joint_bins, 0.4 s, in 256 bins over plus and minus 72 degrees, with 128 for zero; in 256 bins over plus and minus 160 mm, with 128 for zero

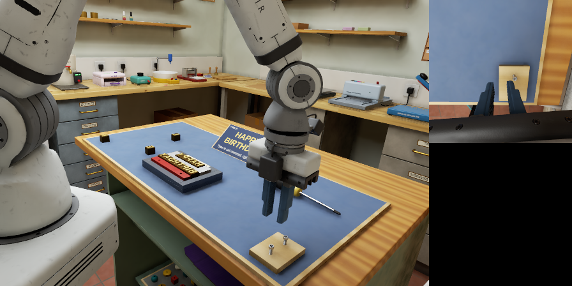R joints 67 23 124 0 33 -43, 222 -389 74, 0 1 -100, -42 -91 0, 20. Torso joints 542. Base. Camera -251 -420 360, 90 28 -33, 32 -95 5

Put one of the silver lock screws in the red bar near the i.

132 132 124 129 126 129 46 128 128 128 128
